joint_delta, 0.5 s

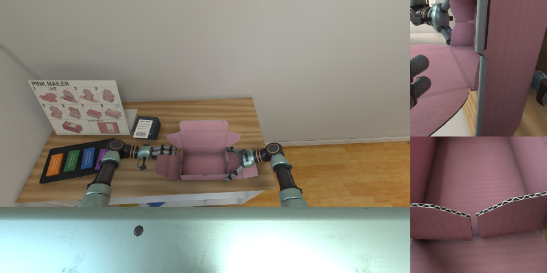R joints -1 9 77 69 -85 -13, 396 -102 35, 0 86 -50, 100 -1 0, 126, tips 0 -84 141, 12 76 145, -12 74 146. L joints 2 19 72 90 -89 -106, 410 163 83, 2 -94 -33, -1 33 -94, 96, tips 0 58 145, 12 -55 147, -12 -56 147. Torso joints 825. Base. Head 0 60. Camera 118 1 770, 50 0 -86, 0 -100 0

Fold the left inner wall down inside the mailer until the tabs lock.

R505498488497498502500t500523508i500491504m500471506 L494491524528495520499t500498501i500500500m500500500 B500500500
